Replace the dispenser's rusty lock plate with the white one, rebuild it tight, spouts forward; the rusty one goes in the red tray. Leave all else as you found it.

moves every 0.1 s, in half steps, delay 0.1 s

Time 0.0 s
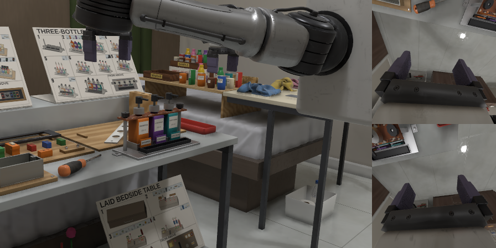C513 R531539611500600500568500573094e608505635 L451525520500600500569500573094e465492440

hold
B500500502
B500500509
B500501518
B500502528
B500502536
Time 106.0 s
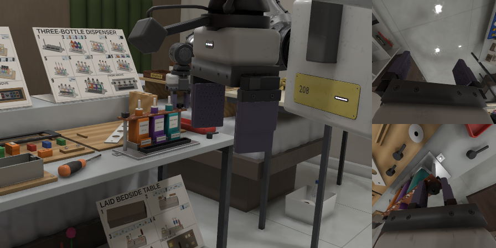C513 R497572613500600500600500505032e563481628 L511530361500600500463500593094e589497340

R500500500500618500500e495492497
R500500500500610500468
R500500500500570500500
R500500500500528500500
hold
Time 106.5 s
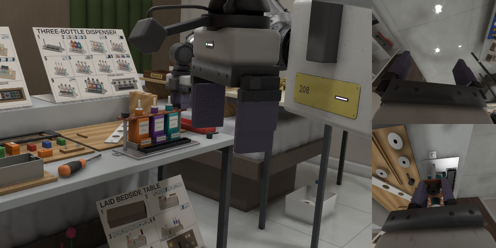C513 R497572613500600500577500436025e562479627 L511530361500600500463500593094e589497340

hold
hold
hold
hold
R500500500500452500500
R500500500500404500500
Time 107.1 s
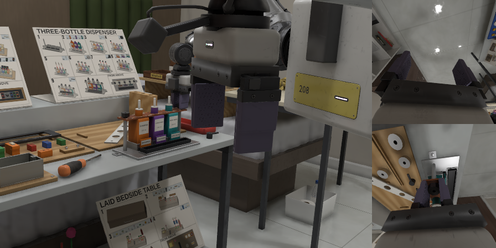C513 R497572613500600500584499446023e562479627 L511530361500600500463500593094e589497340

R500500500500384500500e507512504
R503500499500384500500
R503500499500382500500
R503500499500382500500e510510504
R503500499500382500500
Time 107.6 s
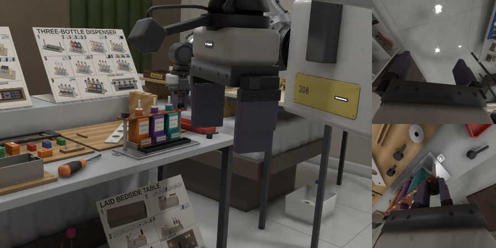C513 R496572613501600500589499546023e564482628 L511530361500600500463500593094e589497340

R503500499500382500500
R503500499500382500500
R503500499500382500500e505510503
R503500499500382500500
R503500499498382499500
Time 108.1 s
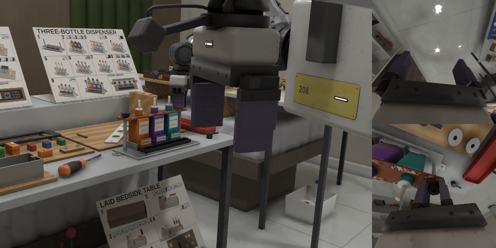C513 R496572613500600500503500600023e565484629 L511530361500600500463500593094e589497340

R503500499498384499500e510508504
R502500501500384500500
R502500501500382500500
R502500501500382500500e503510502
R502500501500382500500
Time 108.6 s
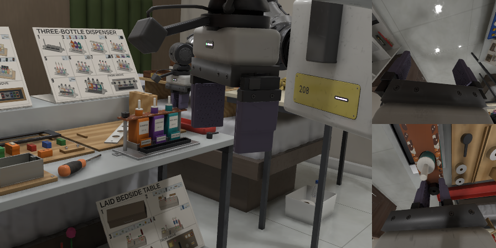C513 R496571613500600500415500552023e566486629 L511530361500600500463500593094e589497340

R502500501500382500500
R502500501501382498500
R502500501500382500500e503510502
R502500501500382500500
R502500501500382500500
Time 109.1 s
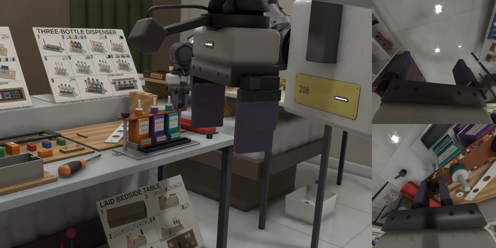C513 R496571613500600500413500451023e567488630 L511530361500600500463500593094e589497340

R502500501500382500500
R502500501500382500500e503510502
R502500501500382500500
R502500501500390500510
R502500501500430500509
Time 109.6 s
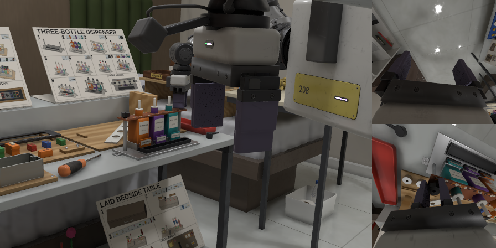C513 R497571613500600500498500400023e568489630 L511530361500600500463500593094e589497340

hold
R500500500500496500500
hold
hold
R500500500500508500500
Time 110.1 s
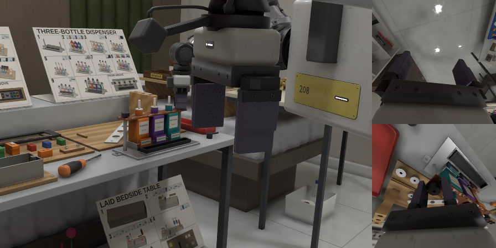C513 R497571613500600500510500400032e568489630 L511530361500600500463500593094e589497340

R500500500500546500500
R500500500500590500500e500500500
R500498500500614500500
R500500500500618500500
R500500500500618500500e498496499
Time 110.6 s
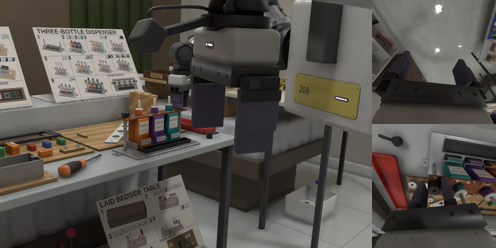C513 R497571613500600500440500420032e567488630 L511530361500600500463500593094e589497340

R500500500500618500500
R500500500500616500500
R500500500501616498500e496498500
R500500500500618500500
R500500500500618500500
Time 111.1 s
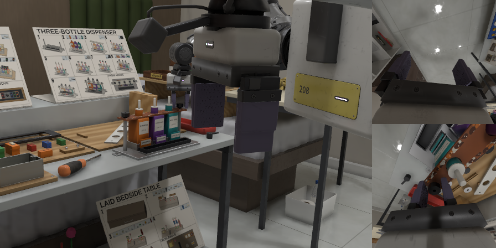C513 R497571613500600500401500513032e567487630 L511530361500600500463500593094e589497340

R502500501500618500500
R500500500500618500500e497494498
R500500500500618500500
R500500500500616500500
R500500500500616500500e497494498
